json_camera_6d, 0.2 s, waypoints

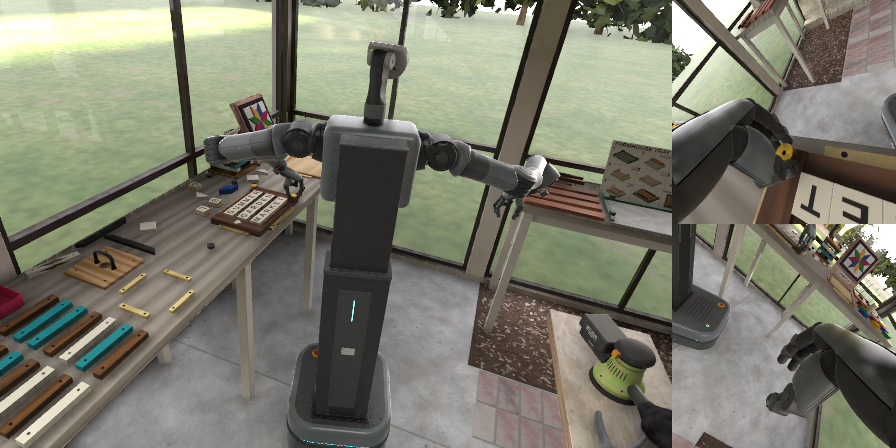R 714 -38 1763, -6 87 50, -94 -22 27, 44, tips 17 17 124, 26 77 125, 6 77 124, -13 40 67. L -189 -128 1867, -9 86 50, -92 11 -37, 19, tips 18 -30 123, 25 -66 125, 6 -65 124, -13 -41 59. Base. Camera 1744, 8 -86 -51
{"right": {"position": [0.714, -0.038, 1.763], "rotation": [-0.340, 0.451, -0.825, -0.938, -0.219, 0.267], "gripper": 0.044, "thumb": [0.017, 0.017, 0.124], "index": [0.026, 0.077, 0.125], "middle": [0.006, 0.077, 0.124], "ring": [-0.013, 0.040, 0.067]}, "left": {"position": [-0.189, -0.128, 1.867], "rotation": [0.372, 0.500, -0.782, -0.923, 0.115, -0.366], "gripper": 0.019, "thumb": [0.018, -0.030, 0.123], "index": [0.025, -0.066, 0.125], "middle": [0.006, -0.065, 0.124], "ring": [-0.013, -0.041, 0.059]}, "base": [0.000, 0.000, 0.000]}

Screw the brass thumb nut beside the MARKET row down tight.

{"right": {"position": [0.713, -0.039, 1.763], "rotation": [-0.340, 0.451, -0.825, -0.938, -0.219, 0.268], "gripper": 0.044, "thumb": [0.017, 0.016, 0.124], "index": [0.026, 0.077, 0.125], "middle": [0.006, 0.076, 0.124], "ring": [-0.013, 0.040, 0.066]}, "left": {"position": [-0.189, -0.128, 1.868], "rotation": [-0.044, 0.501, -0.864, -0.995, -0.096, -0.005], "gripper": 0.005, "thumb": [0.018, -0.042, 0.119], "index": [0.024, -0.057, 0.122], "middle": [0.006, -0.060, 0.122], "ring": [-0.013, -0.042, 0.057]}, "base": [0.000, 0.000, 0.000]}
